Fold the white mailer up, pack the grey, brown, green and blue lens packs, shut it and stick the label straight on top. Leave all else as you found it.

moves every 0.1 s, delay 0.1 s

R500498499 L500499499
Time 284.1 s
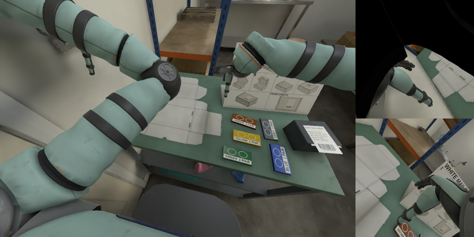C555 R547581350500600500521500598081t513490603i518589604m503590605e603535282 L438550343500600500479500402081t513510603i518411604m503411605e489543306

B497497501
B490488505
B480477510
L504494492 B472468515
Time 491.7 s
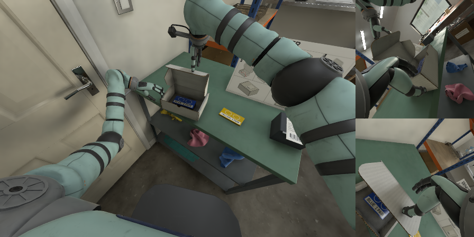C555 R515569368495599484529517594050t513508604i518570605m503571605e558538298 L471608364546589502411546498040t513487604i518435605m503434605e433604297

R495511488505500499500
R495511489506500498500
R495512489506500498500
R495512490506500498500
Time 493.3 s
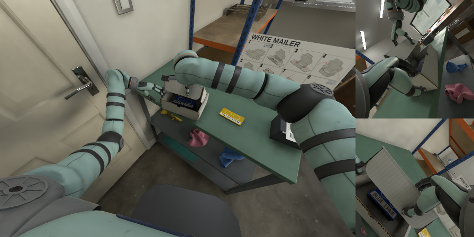C555 R511590359503600510530490595051t513507605i518571605m503570605e569552297 L471608364546589502411546498040t513487604i518435605m504434605e433604298

hold
hold
R499506498505500498500 Lm500510499
R498512495510500497500
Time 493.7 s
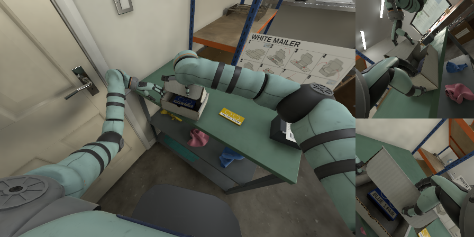C555 R511590359503599511530489595050t513508605i518571605m503570605e569552297 L471608364546589502411546498040t513487604i518435605m504434605e433604298

R498515494511500496500
R498516494511500496500
R498515494511500496500i500498500
R498515494510500496500t500505500
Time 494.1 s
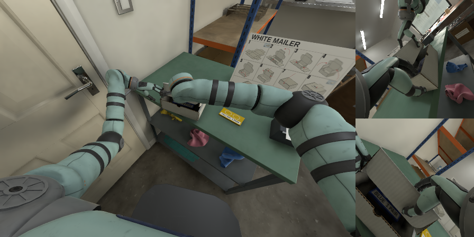C555 R510596356509595529528470591049t513508605i518570605m503570605e570557297 L471608364545589502411546498040t513487604i518435605m503434605e433604298

R497514493508500497500t500504500i500499500
R497513492504500499500
R498509495501500500500t500502500
L501505499
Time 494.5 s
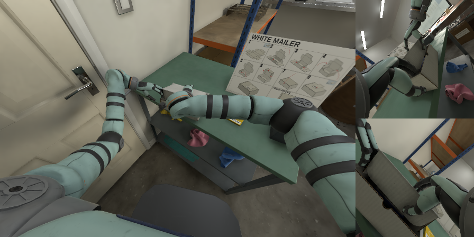C555 R509600353512591539527459587050t513511605i518573605m503573605e569562296 L471608364546589502411546498040t513487604i518435605m503434606e433604298

Rt500497500i500497501m501496500 L501498499
Ri500496501 L501492500
Rm501496500 L501493499
Ri499496500 Lm500497500
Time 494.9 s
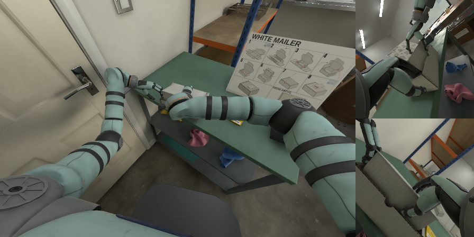C555 R508601353511591539527459587055t513505605i518572606m503573605e569562295 L471606363544590501410544497035t513487604i518435605m504443605e433603297

Rm501496500 Lm500492501
R501498498500500500500t499505499 L501498498500500500500m500492501
Rt499506499i500496500m500495499
Rt499507499 Lm500495500
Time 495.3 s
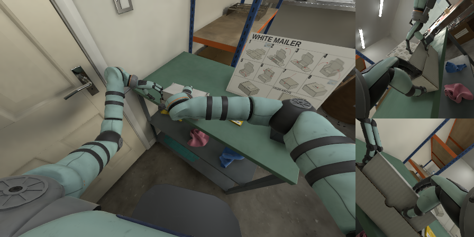C555 R508601352511591539527459587055t513504604i517572606m504572606e569562295 L471606363544590501410544497038t513487604i518435605m504438605e432603297

Ri501495500 Lm500495500
Rt500508500 Lm500495500
hold
Rt500506501i500497500m500497500 L501498499m500495500
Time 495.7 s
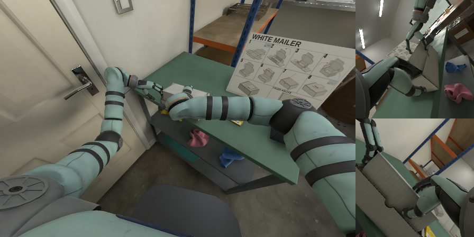C555 R508601352512591539527459587054t512505604i518572606m504572605e569562295 L471606363544590501410544497039t513487604i518435605m504435605e432603297

R501501496495500502500t500500501i500503500m500503500 L493485503m500495501
R501501491488500504500t500499501i500505500m500505500 L483468508
R501501489484500505500t500498500i500505500m500505500 L485471507m500501500
R500501489482500505500t500496500i500503500m500503500 L494487502m500503500
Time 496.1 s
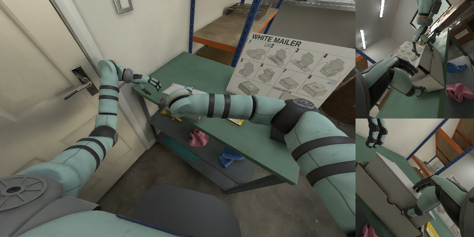C555 R508602350508596528529471591058t512505605i518576605m504576605e570562295 L466598365544590501410544497042t513487604i518435605m503431606e428599300

R500500492481500505500t500496500m500501500
R500499495480500506500
R499502496479500507500
R499505496479500507500
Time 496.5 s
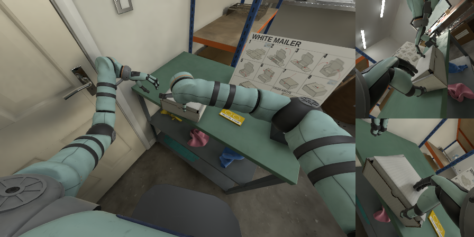C555 R507602346500600499530501595066t512501605i518579605m504580605e570561295 L466597366544590501410544497040t513487604i518435605m504434606e427597302

R499504496486500505500
Rm500498501
R501489501507500498500
R502474505518500494500i500499500m500498501
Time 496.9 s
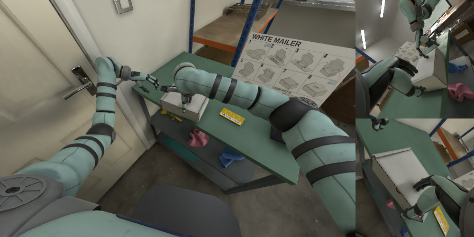C555 R507603345495599484529517594065t512501605i518579605m504579605e569561295 L466597366544590501410544497040t513487604i518435605m504434606e427597301

R502466506524500493500
R502465507525500493500m500500499
R502465508525500492500
R502466507525500492500
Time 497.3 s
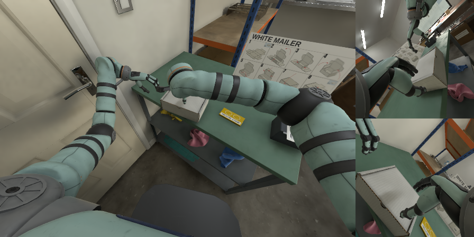C555 R508589350505598519529480594064t512501605i518578605m504577605e570555296 L466597366544590501410544497040t513487604i518435605m504434606e427597302

R502476504518500495500m500501500
R501489501
hold
hold
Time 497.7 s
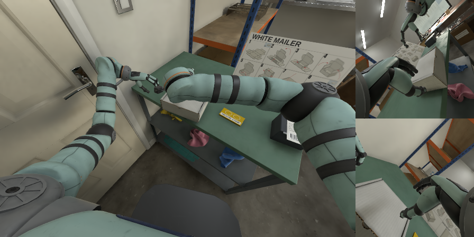C555 R508581353511591539527460587064t512501605i518578605m504578605e570551296 L466597366544590501410544497040t513487604i518435605m504434606e427597301

hold
hold
R501499498
R501499497
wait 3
B497504493
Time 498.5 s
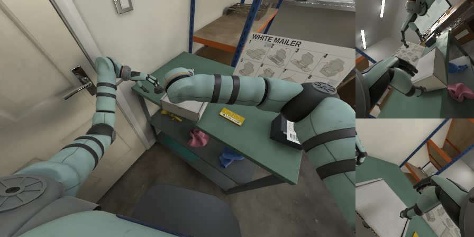C555 R508581352511592539527460587064t512501605i518578605m504578605e570551296 L466597366544590501410544497040t513487604i518435605m504434606e427597301

B490514478
R499497497501500499500 B483525461
B477533449
B475537442
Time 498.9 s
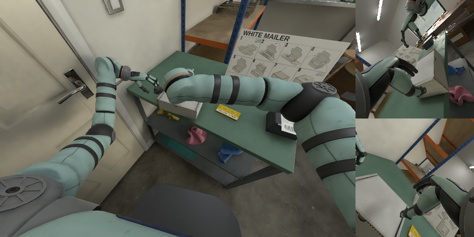C555 R508581351511591539527459587064t512501605i518578605m504578605e569551298 L465597365544590501410544497040t513487604i518435605m504434606e425597300

B476536443
B479530452
B485521467
B493510484
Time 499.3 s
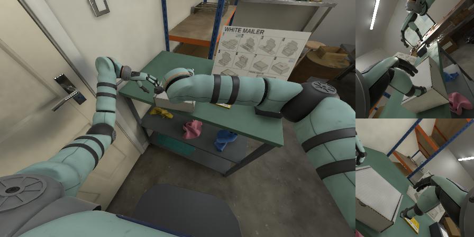C555 R509581353512591540527459587064t512501605i518578605m504578605e572551299 L466597366544590501410545497040t513487604i518435605m504434606e429597302

L504498500
hold
hold
R498498497500500500500
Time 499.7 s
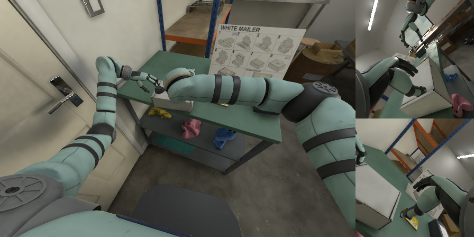C555 R509581352511591539527459587064t512501605i518578605m504578605e570551296 L466597366544590501410544497040t513487604i518435605m504434606e427597301

hold
hold
hold
hold
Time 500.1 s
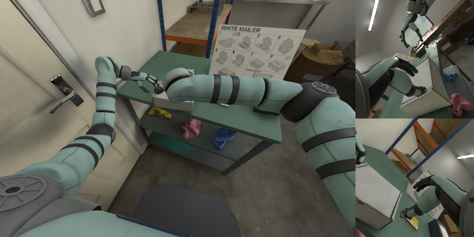C555 R509581352511591539527459587064t512501605i518578605m504578605e570551296 L466597366544590501410544497040t513487604i518435605m504434606e427597302

R522500492503500499500t500503500i500495500m500495500 L496498500495489501500
R543502486507499498500t500508500i500490500m500489500 L491497501491479502500
R550502483508499498500t500510500i500488500m500488500 L491496501490476502500
R551502483507500498500t500509500i500489500m500488500e547501481 L491496501489475502500e498509490
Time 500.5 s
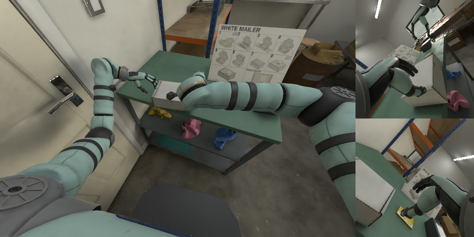C555 R521582349512588545525453585053t512505605i518571605m504571605e580553294 L463596366542591502412541475040t513487604i518435605m504434606e426599299

R550503485507500498500t500509500i500495500m500495500e546498478 L489497501489475502500e499508492
R550504485508499497500t500508500i500495500m500495500e545499474 L489497502489476502500
R550504485508499497500t500501500m500499500e544498470 L490497502489476502500
R550503485507500498500t501506499i500492499m500495500e541495467 L490497502490475502500
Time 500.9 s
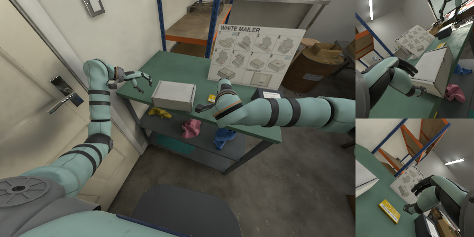C555 R542584343514582556522442579034t512515605i518563605m504563605e601553284 L458596368539592501429531437040t513487604i518435605m504434606e423603295

R550503484507500498500t500501499i500499500m499500500e539493463 L490497502490475502500
R550503484507500498500t500508498i500496499m500498499e536492460 L490497501489476503500
R550503485508500497500t499500500i500502500m500501500e532491458 L490497501489476503500
R549504485508499497500t500499500e527490457 L490497502490477502500
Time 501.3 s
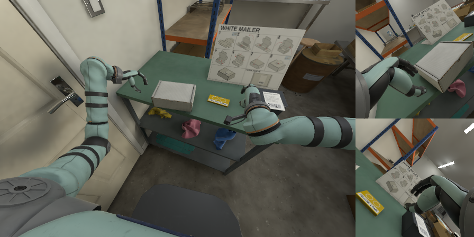C555 R565586337516574565520433572027t513520604i518558605m503561605e619550268 L453595369536593499457516411040t513487604i518435605m504434606e421604293

R549504485507499498500m500500501e524489455 L494497501494486501500
R549503485507500498500e519491456 L498498500
R549503485508500498500e514490459
R548505486508499498500e510489463
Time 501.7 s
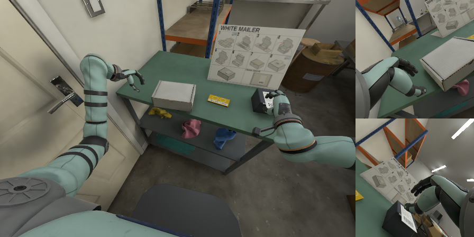C555 R587587331518566573517425564030t513518604i518560605m503561606e630545248 L451595370535594498473508404040t513487604i518435605m504434606e420603294

R544513489507499498500
R539522493506500498500
R525534501
R510541507
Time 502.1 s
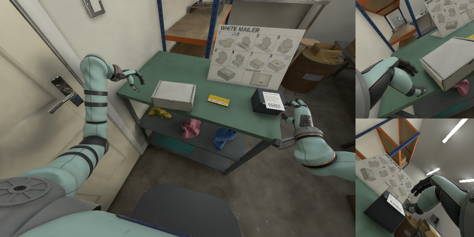C555 R606595328519558579514418556030t513518604i518560605m503561606e633544235 L451595370535594498473508404040t513487604i518435605m504434606e420603294

R502527505501500500500
hold
hold
hold
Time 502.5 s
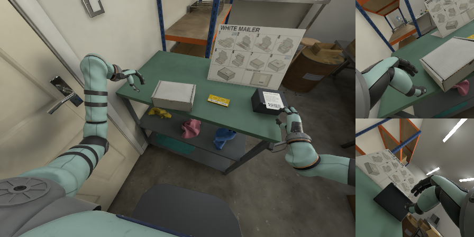C555 R607605330519557580514418555030t513518604i518560605m503561606e633552238 L451595370535594498473508404040t513487604i518435605m504434606e419603293

hold
hold
R499499501 L499499499
R498498501 L498499499
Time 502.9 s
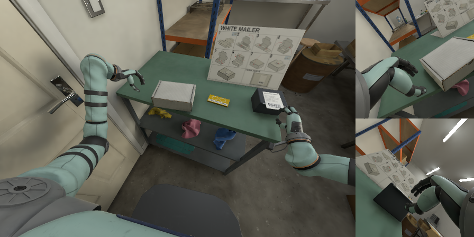C555 R607605330519557580514418555030t513518604i518560605m503561606e633552239 L451595370535594498473508404040t513487604i518435605m504434606e420603294

hold
hold
hold
R503501512
R506503525e495504519
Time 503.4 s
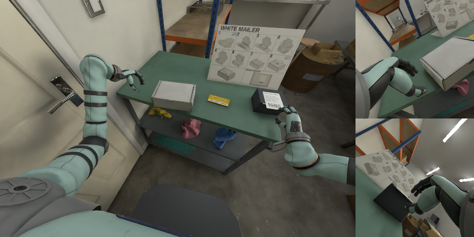C555 R607605330519557580514418555030t513518604i518560605m503561606e633552239 L450595370535594498473508404040t513487604i518435605m504434606e419603294

R505501525 L500499500
R504499518
R502498508
R500497501
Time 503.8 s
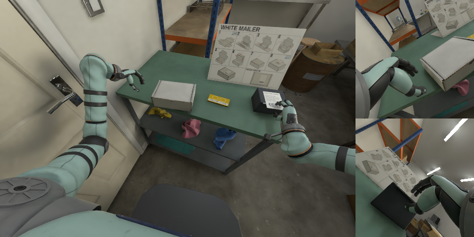C555 R609606340519557580514418556030t513518604i518560605m503561606e631553245 L450595370535594498473508404040t513487604i518435605m504434606e419603293

hold
hold
Rt500502500i500498500m500497499
Rt500504500i500496500m500494499
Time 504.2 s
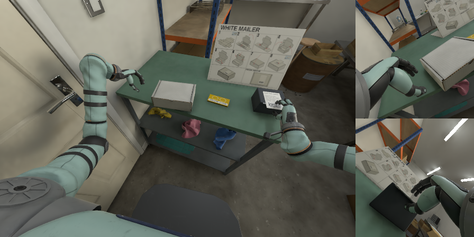C555 R609606341519557580514418555030t513518604i518560605m503561606e630553246 L450595370535594498473508404040t513487604i518435605m504434606e419603294

Rm500495500
Rt500504500i500496500m500496500
Rt500503500i500496500m500496500
Rt500503500i500496500m500495500
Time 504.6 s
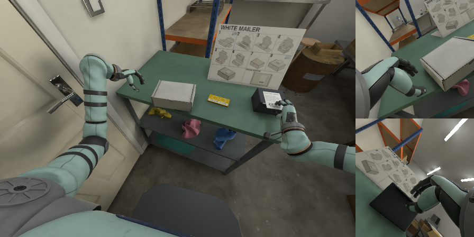C555 R609606341519557580514418555022t513521604i518556605m503555605e630553245 L450595370535594498473508404040t513487604i518435605m504434606e419603294

Rt500503500i500496500m500495500
Rt500503500i500496500m500495500
Rt500503500i500496500m500495500
Rt500503500i500496500m500495500
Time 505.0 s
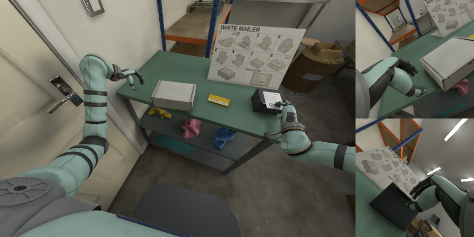C555 R609606341519557580514418555013t513525604i518551605m503550605e630553246 L450595370535594498473508404040t513487604i518435605m504434606e419603294

Rt500503500i500496500m500495500
Rt500504500i500495500m500495500
Ri500495500m500499500
Rt500504500i500495500m500500499
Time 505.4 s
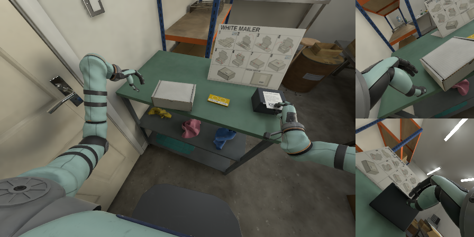C555 R609606341519557580514418555005t513528604i518547605m503545606e631553246 L450595370535594498473508404040t513487604i518435605m504434606e419603294

Rt500505500
Rt500502500i500498499m500497499
Rt500505498i499495498m500496499
Rt501509496i499493496m500495498
